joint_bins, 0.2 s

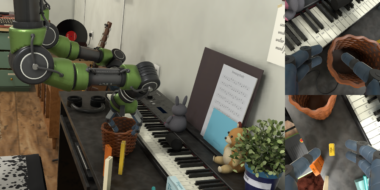R joints -7 -3 92 37 -110 26, 417 -54 117, 21 34 -92, 92 -38 7, 44, tips 0 -30 146, 12 31 146, -12 31 146. L joints 16 7 71 51 -106 17, 510 188 103, 37 -51 -78, -72 -68 11, 34, tips 0 25 145, 12 -26 147, -12 -26 147. Torso joints 816. Camera 36 -1193 603, 34 90 -29, 94 -33 10

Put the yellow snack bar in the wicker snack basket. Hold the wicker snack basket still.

127 127 129 128 129 129 89 128 128 128 128 128 128 128 128 128 129 127 129 129 128 126 69 128 131 128 128 127 128 128 127 128 128
